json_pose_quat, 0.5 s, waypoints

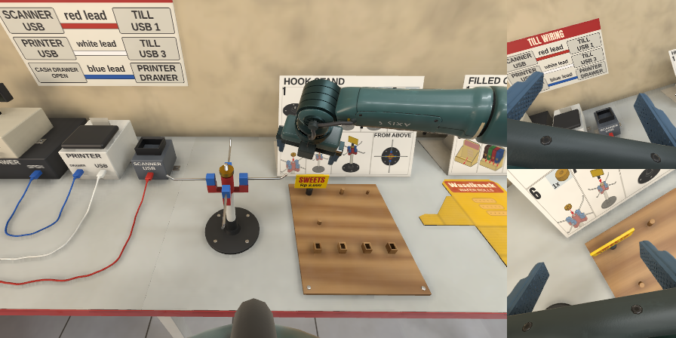R 577 -126 176, 50 -11 -86, -32 -94 -7, 110. L 387 362 446, 98 -18 -7, -19 -88 -44, 110. Base. Head 0 42. Camera 113 0 541, 74 0 -67, 0 -100 0
{"right": {"position": [0.577, -0.126, 0.176], "rotation": [0.009, 0.950, -0.169, 0.263], "gripper": 0.110}, "left": {"position": [0.387, 0.362, 0.446], "rotation": [0.092, -0.695, 0.227, -0.676], "gripper": 0.110}, "base": [0.000, 0.000, 0.000], "head": [0.001, 0.733]}

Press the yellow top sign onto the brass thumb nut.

{"right": {"position": [0.596, -0.160, 0.111], "rotation": [0.007, 0.946, -0.007, 0.323]}, "head": [0.003, 0.731]}
